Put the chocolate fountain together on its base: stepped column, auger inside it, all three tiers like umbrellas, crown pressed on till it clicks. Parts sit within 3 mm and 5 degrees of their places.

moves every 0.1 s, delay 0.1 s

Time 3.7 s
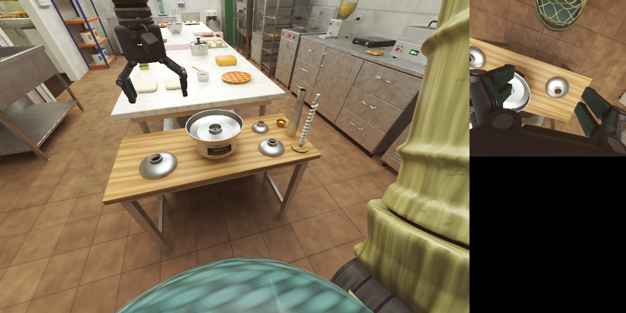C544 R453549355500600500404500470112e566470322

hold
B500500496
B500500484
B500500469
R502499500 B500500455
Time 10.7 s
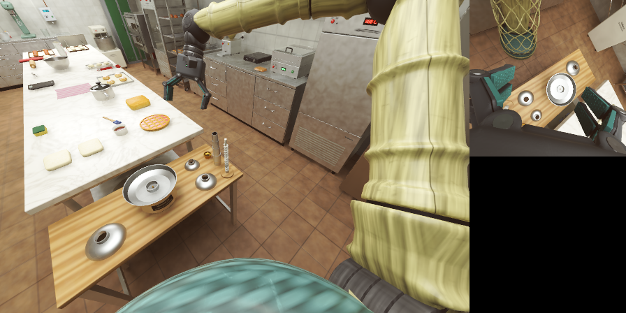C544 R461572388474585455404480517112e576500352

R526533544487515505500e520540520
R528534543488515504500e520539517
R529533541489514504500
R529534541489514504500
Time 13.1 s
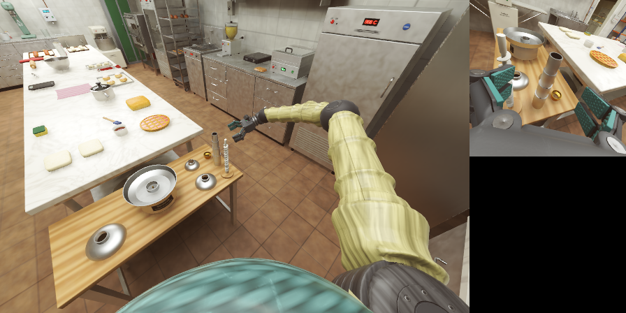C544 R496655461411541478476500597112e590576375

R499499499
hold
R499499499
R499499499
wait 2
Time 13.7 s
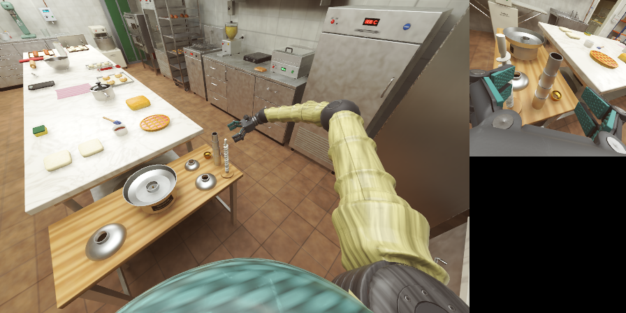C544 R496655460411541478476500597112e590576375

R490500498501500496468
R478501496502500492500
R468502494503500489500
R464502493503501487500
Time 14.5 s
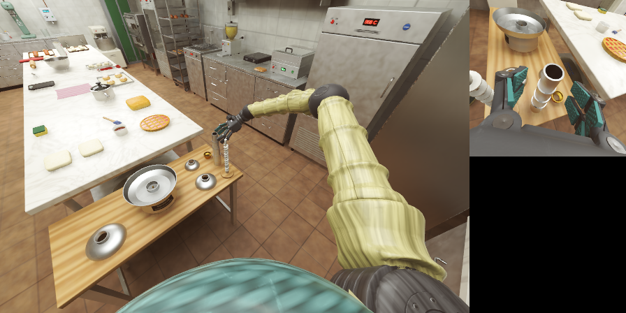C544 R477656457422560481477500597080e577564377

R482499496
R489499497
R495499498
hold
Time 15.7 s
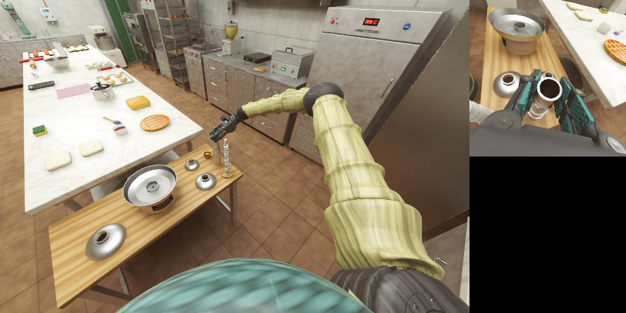C544 R471656456422560481477500597035e573563378

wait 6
R500499499
hold
hold
hold
R500488500
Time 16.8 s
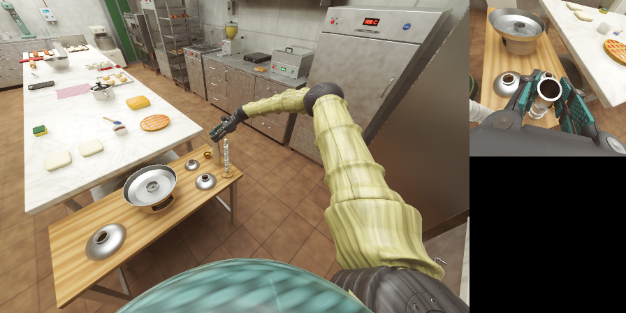C544 R471656456422560481477500597035e573563378

R499477499
R495469496500501500500
R490468490500502500500e507477495
R482470484500505500500e509474493
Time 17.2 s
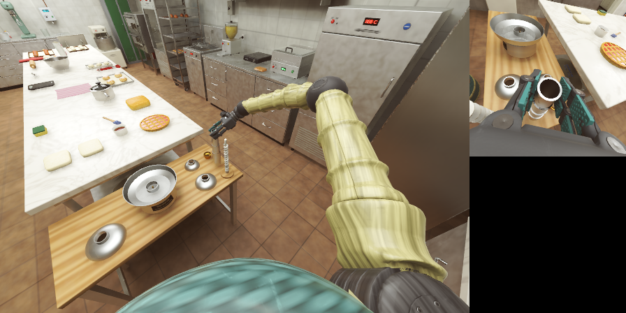C544 R470648455422560482478500597035e574557377

R474474478500507500500e507471492
R468475472500509500500
R464473469500510500500
R463473468500509500500
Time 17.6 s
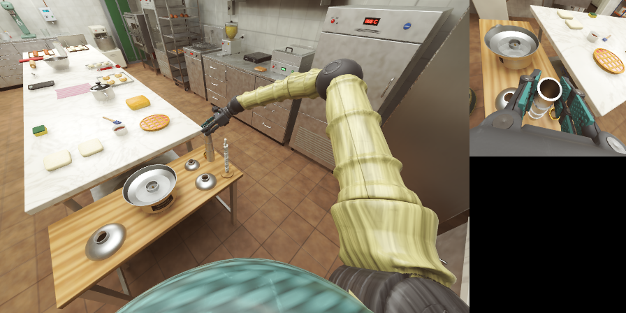C544 R459637446421560490488500599035e576545374

R464473469499509500500
R465474470499510500500
R464474469500510500500
R464474469500510500500
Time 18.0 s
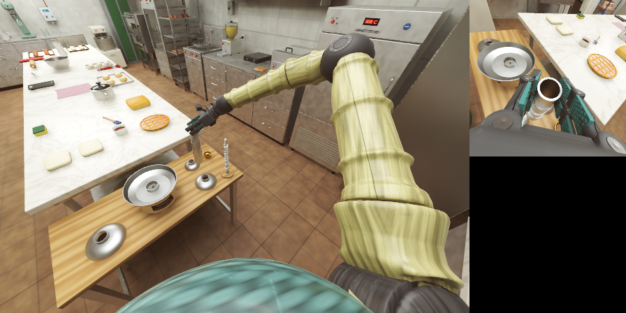C544 R443626433420560502503500600035e573530370

R463474468500509500500
R462477468500509500500
R461479467499510500500
R462483466499510500500
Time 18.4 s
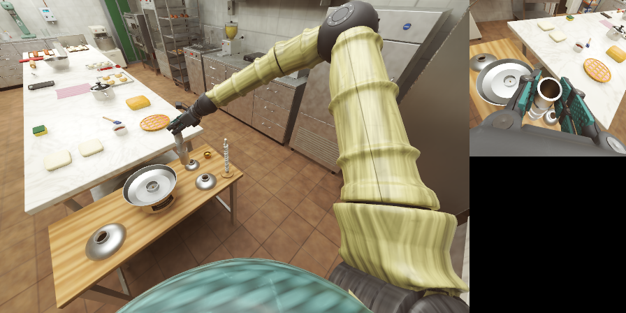C544 R427615420421560514518500598035e563516365

R461486466500510500500
R460490465500510500500
R459493465500510500500e455480484
R460494466500510500500e452481481
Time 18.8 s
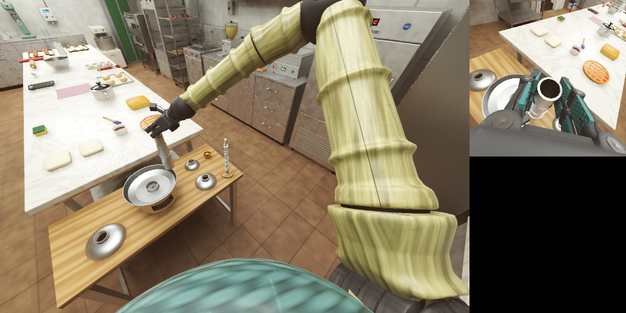C544 R410610405425560526533500594035e546506359

R462495467500509500500e453483480
R469497472500508500500e459487481
R477499479500506500500e468492485
R486507486500504500500e480502495
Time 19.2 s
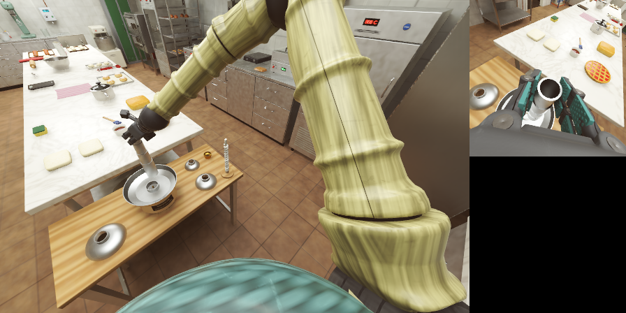C544 R394609392429560537546500589035e527499351

R492513493e489510504
R497515497e496513509
R500512499e499511508
R501506499e500506505
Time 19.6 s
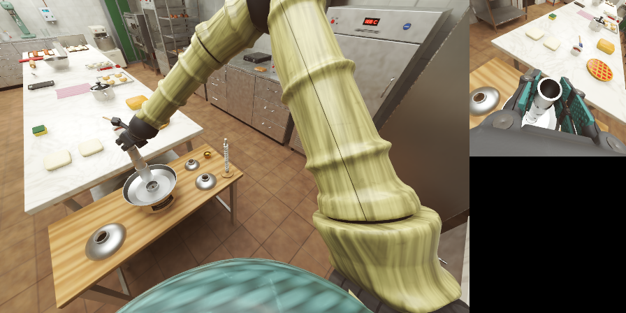C544 R389613388431560539549500587035e521502352

Re500502502
hold
hold
hold
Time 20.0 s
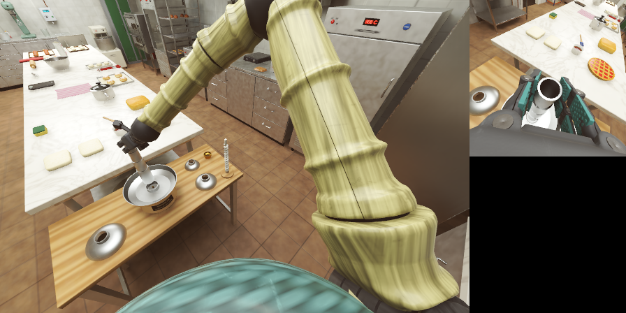C544 R389616388430560539549500587035e521504353

hold
R502504497
R504509495501500501500
R504514496
R502516498
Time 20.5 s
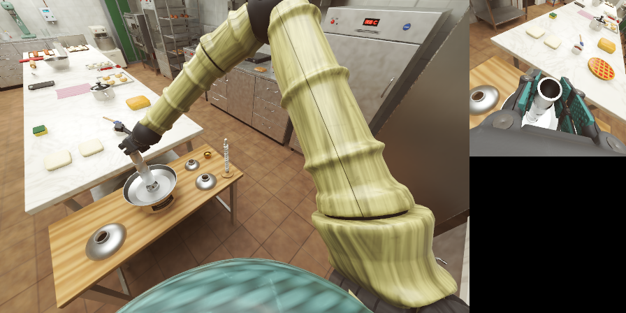C544 R390618387430559540549499587035e522506355

R500514499e496510505
R500511499e496507503
R500509499e498507504
R501509500e499508504
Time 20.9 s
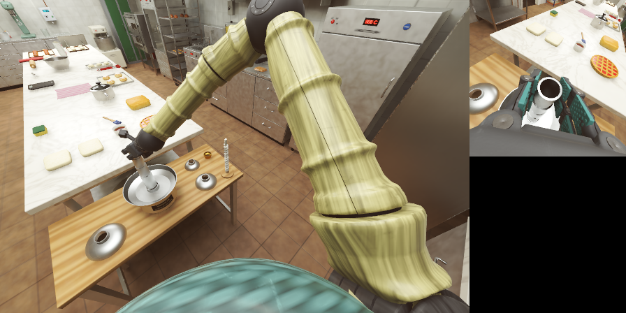C544 R390625386430559540549500587035e522511359

R501510500e499509505
R501511499e499510505
R500508499e499508504
R500506499e499506503
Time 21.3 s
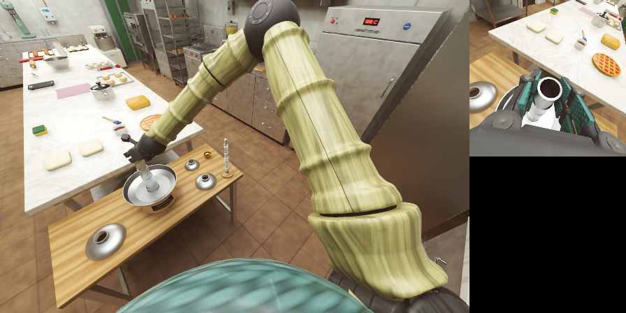C544 R390629386430559540549500587035e521515361

Re500503502
hold
hold
R500501499499500499540
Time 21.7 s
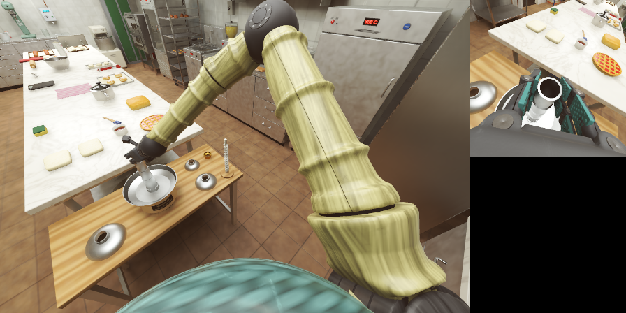C544 R390630387430559540549500587035e521517362

R500502499499500499540
R500501500500500500540
R500500500
hold
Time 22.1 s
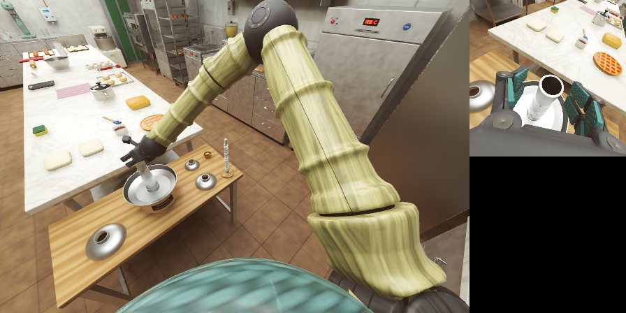C544 R390631387430560540549500587080e521517362

hold
hold
hold
hold
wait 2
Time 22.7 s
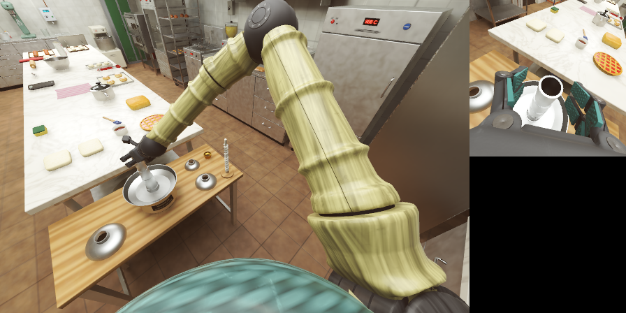C544 R390631386430560539549500587080e521517362

R509498494
R519496489
R530494488
R536495488500501500472
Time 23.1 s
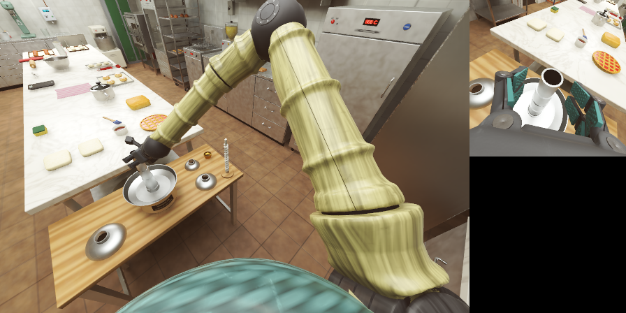C544 R396630383430560540549500587080e525516362

R539497496500506500500
R541500506500512500500
R544504514501515500500e522495500
R547506519501517500500e521497500
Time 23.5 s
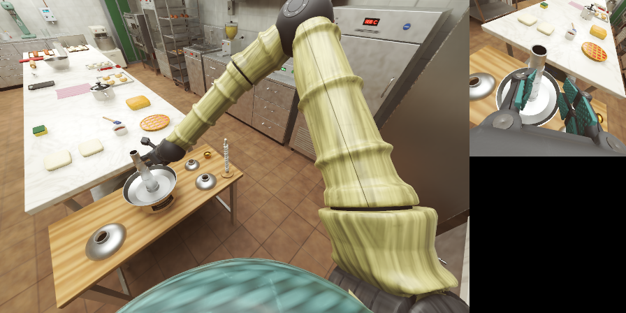C544 R414629383435559548559500580052e538514363

R549506521500517500500e522499501
R550505522500518500500e523499501
R550505523501518500500e521500501
R550506522501518500500e520501501
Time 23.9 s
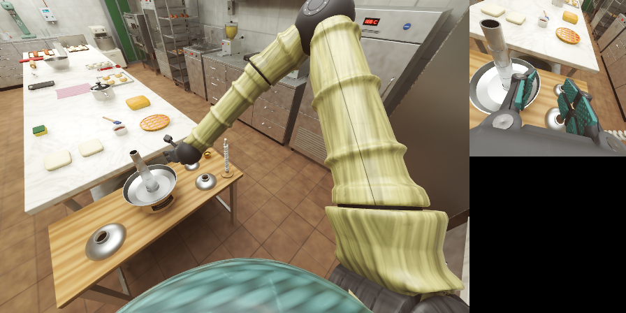C544 R435631392449558563578500563052e549513364

R550505522501518500500e520500500
R549506521501518500500
R550506522501518500500
R550506522501518500500
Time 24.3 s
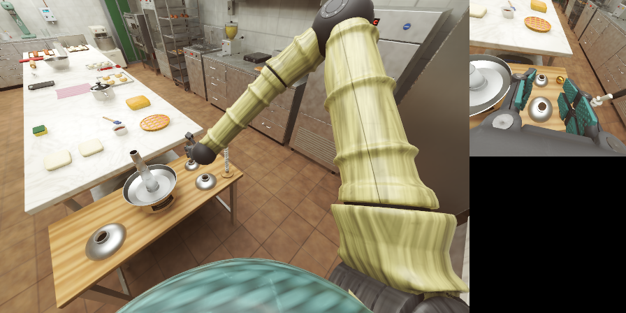C544 R457633401466557575591500541052e559514364

R549505521501518500500e516502500
R549505520501518499500e514501499
R544505518501516499500e514502499
R538505516501514500500e513504500
